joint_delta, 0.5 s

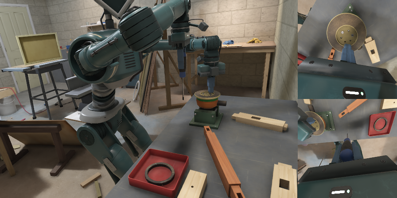R joints 108 33 -81 113 -68 101 -93, 358 -91 1079, 0 0 -100, -6 -100 0, 27. L joints 85 22 -83 93 85 -95 3, 465 56 929, 1 1 -100, 92 39 1, 0. Torso joints 360. Base. Camera 468 -843 1227, -31 89 -34, 95 29 -10

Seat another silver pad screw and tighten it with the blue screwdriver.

R500500500500500500500473 L497501498506497502505514 B500500500
